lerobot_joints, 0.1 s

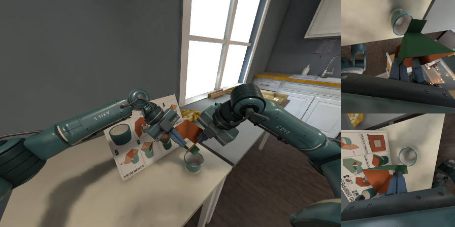R joints 60 61 -35 135 -101 98 121, 402 -221 1009, 46 19 -87, -74 -47 -49, 1. L joints 86 7 -75 79 -63 73 83, 404 -147 1006, -34 -61 -71, 33 -79 52, 1. Torso joints 329. Base. Camera 117 -25 1285, 85 -24 -46, -27 -96 0
{"right_j1.pos": 60.4, "right_j2.pos": 61.3, "right_j3.pos": -35.4, "right_j4.pos": 134.5, "right_j5.pos": -101.3, "right_j6.pos": 97.9, "right_j7.pos": 121.3, "right_grip.pos": 1, "left_j1.pos": 85.8, "left_j2.pos": 7.4, "left_j3.pos": -74.9, "left_j4.pos": 79.4, "left_j5.pos": -63.5, "left_j6.pos": 73.3, "left_j7.pos": 83.0, "left_grip.pos": 1, "t1.pos": 328.7, "forward.pos": 0.0, "left.pos": 0.0, "turn_left.pos": 0.0}

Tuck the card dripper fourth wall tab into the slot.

{"right_j1.pos": 61.4, "right_j2.pos": 60.2, "right_j3.pos": -35.8, "right_j4.pos": 134.5, "right_j5.pos": -101.2, "right_j6.pos": 99.2, "right_j7.pos": 123.1, "right_grip.pos": 0, "left_j1.pos": 86.5, "left_j2.pos": 7.7, "left_j3.pos": -75.7, "left_j4.pos": 80.7, "left_j5.pos": -65.1, "left_j6.pos": 72.7, "left_j7.pos": 83.4, "left_grip.pos": 0, "t1.pos": 328.7, "forward.pos": 0.0, "left.pos": 0.0, "turn_left.pos": 0.0}
